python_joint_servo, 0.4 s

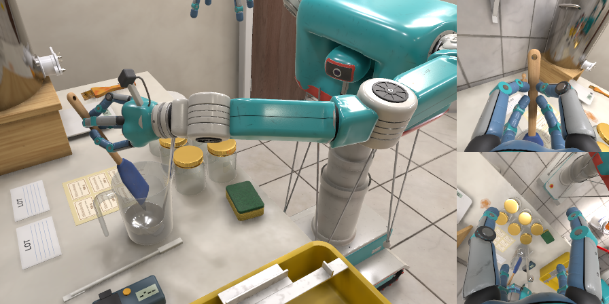R joints 138 45 -96 77 135 -97 -32, 437 -92 397, 0 0 -100, 0 100 0, 126, tips 0 -73 123, 72 0 123, 0 72 123, -72 0 123. L joints 88 32 -63 42 -51 23 -82, 788 74 288, 70 -68 -20, -28 -52 81, 18, tips 0 16 122, 16 0 122, 0 -16 121, -16 0 122. Torso joints 324. Camera 861 669 633, -40 -70 -59, -87 50 -1
right.servo_j([2.404, 0.779, -1.674, 1.343, 2.357, -1.699, -0.555])
right.gripper.move(0.126)
right.move_thumb(0.000, -0.073, 0.123)
right.move_index(0.072, 0.000, 0.123)
right.move_middle(0.000, 0.072, 0.123)
right.move_ring(-0.072, 0.000, 0.123)
left.servo_j([1.542, 0.551, -1.096, 0.731, -0.894, 0.405, -1.437])
left.gripper.move(0.018)
left.move_thumb(0.000, 0.016, 0.122)
left.move_index(0.016, 0.000, 0.122)
left.move_middle(0.000, -0.016, 0.121)
left.move_ring(-0.016, 0.000, 0.122)
torso.move(0.324)

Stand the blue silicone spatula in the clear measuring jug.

left.servo_j([1.435, 0.499, -1.025, 0.707, -0.890, 0.386, -1.572])
left.gripper.move(0.003)
left.move_thumb(0.000, 0.004, 0.115)
left.move_index(-0.003, 0.000, 0.110)
left.move_middle(0.000, 0.004, 0.110)
left.move_ring(0.004, 0.000, 0.110)
